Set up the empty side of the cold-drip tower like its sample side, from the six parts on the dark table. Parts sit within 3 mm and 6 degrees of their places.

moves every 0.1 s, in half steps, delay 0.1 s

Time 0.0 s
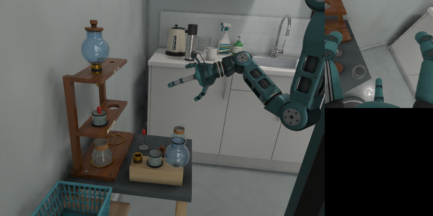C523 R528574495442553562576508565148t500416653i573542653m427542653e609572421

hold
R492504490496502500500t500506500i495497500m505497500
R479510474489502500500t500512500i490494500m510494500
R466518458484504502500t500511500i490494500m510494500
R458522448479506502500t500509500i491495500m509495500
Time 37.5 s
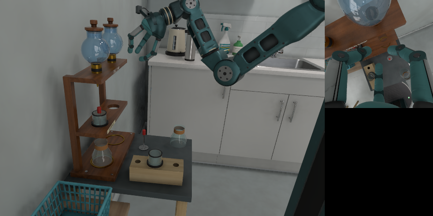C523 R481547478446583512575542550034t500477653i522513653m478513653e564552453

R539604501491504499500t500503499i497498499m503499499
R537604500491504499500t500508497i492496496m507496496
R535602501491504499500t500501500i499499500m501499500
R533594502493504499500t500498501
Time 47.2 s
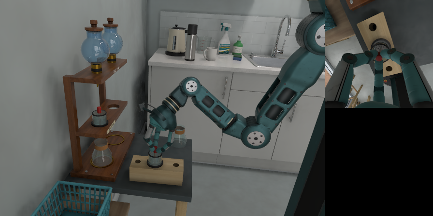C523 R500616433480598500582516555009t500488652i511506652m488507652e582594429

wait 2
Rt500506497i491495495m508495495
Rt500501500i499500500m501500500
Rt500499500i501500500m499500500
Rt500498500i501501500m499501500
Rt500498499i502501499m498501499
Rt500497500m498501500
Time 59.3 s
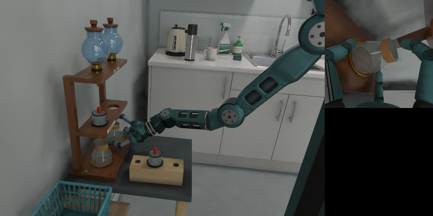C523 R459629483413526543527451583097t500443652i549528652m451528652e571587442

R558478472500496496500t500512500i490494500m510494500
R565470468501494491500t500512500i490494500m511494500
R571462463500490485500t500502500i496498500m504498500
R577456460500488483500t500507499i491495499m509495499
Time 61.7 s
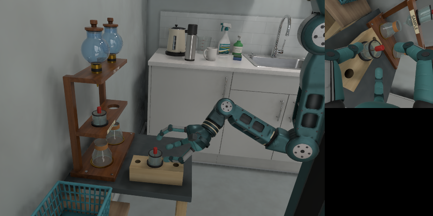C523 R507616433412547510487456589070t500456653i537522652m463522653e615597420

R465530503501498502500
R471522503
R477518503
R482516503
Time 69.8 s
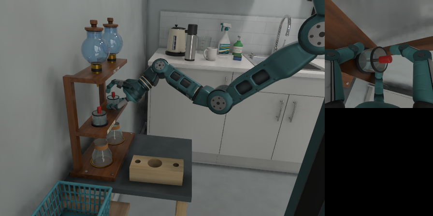C523 R452592486418547532510456589064t500458652i532519652m464521652e557574452

R520488492
R535480486
R545474482i501501500
R556476478
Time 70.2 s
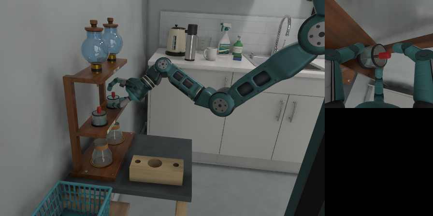C523 R457589484418547532510456589065t500459652i535520652m464521652e561578450

R567482473
R578484469
R582484467
R574486470
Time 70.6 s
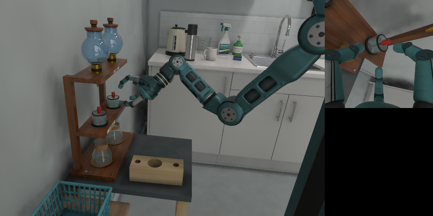C523 R472585479418547532510456589066t500459652i535520652m464521652e571586446

R556490478
R533494487
R513498495
hold
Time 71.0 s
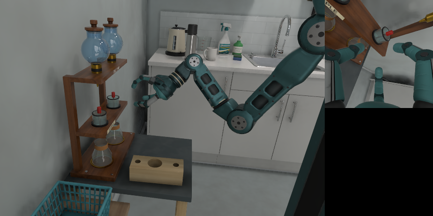C523 R482583474418547532510456589066t500459652i535520652m464521652e576589443

hold
hold
hold
hold
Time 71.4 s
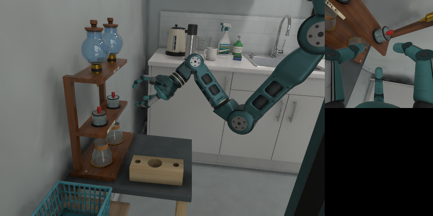C523 R482583474418547532510456589066t500459652i535520652m464521652e576589443

hold
hold
hold
hold
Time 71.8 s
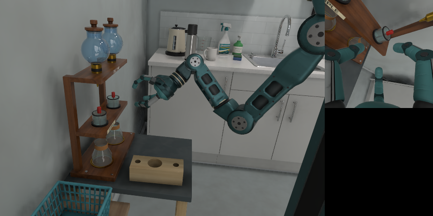C523 R482583475418547532510456589066t500459652i535520652m464521652e576589443

done
